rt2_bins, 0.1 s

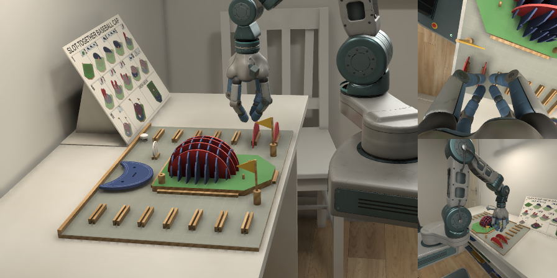R 438 -122 852, 0 0 -100, 97 -26 0, 17, tips 0 -18 157, 18 0 157, 0 18 157, -18 0 157. Base. Camera -162 1407 1426, 39 -84 -36, -91 -41 -5

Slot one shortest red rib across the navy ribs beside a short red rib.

0 127 123 127 128 128 113 227 128 128 128 128 128 128 128 128 128 128 128 128 128 128 128
